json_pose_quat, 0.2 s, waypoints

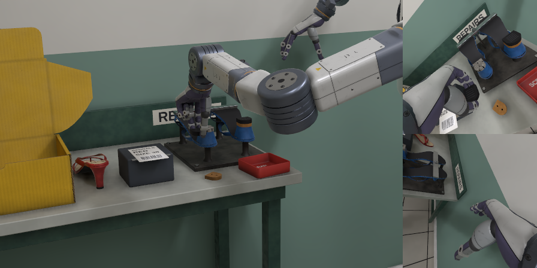R 388 -474 249, 0 0 -100, 100 0 0, 96, tips 15 -12 123, 21 106 124, 4 106 125, -13 107 122, -28 104 102. L 617 14 123, 0 0 -100, -57 82 0, 33, tips 14 -22 124, 23 -69 125, 6 -70 125, -10 -43 56, -22 -42 51. Base. Camera 272 1380 494, 23 -94 -26, -97 -23 -3
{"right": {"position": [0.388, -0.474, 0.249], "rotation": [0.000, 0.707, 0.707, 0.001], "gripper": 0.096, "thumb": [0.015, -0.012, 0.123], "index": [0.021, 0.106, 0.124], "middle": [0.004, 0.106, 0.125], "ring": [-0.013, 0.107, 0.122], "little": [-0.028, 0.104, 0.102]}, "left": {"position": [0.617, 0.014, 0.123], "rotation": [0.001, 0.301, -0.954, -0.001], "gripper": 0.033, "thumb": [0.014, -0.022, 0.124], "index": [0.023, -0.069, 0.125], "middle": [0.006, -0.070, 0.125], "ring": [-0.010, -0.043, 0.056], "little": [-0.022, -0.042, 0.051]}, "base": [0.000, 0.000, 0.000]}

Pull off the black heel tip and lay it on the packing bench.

{"left": {"position": [0.618, 0.056, 0.087], "rotation": [0.001, 0.300, -0.954, -0.001], "gripper": 0.018, "thumb": [0.016, -0.038, 0.120], "index": [0.023, -0.061, 0.123], "middle": [0.006, -0.061, 0.122], "ring": [-0.011, -0.043, 0.055]}}
